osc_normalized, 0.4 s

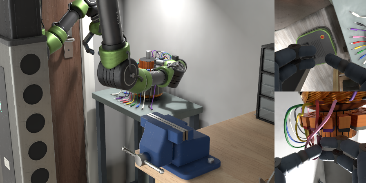R 561 111 180, 20 98 -2, -98 20 0, 0, tips 0 -7 129, 12 9 131, -12 4 131. L 334 272 209, -18 8 -98, 86 -47 -19, 13, tips 0 16 130, 12 -14 131, -12 -14 131. Base. Camera -619 -1354 672, 55 77 -32, 81 -59 -1

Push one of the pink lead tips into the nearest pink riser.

[0.002, -0.003, -0.072, 0.000, 0.000, 0.000, 1.00, 0.000, 0.031, -0.038, 0.000, -0.031, -0.025, 0.000, -0.027, -0.025, 0.000, 0.000, 0.000, 0.000, 0.000, 0.000, 0.79, 0.000, 0.000, 0.000, 0.000, 0.000, 0.000, 0.000, 0.000, 0.000, 0.000, 0.000, 0.000]
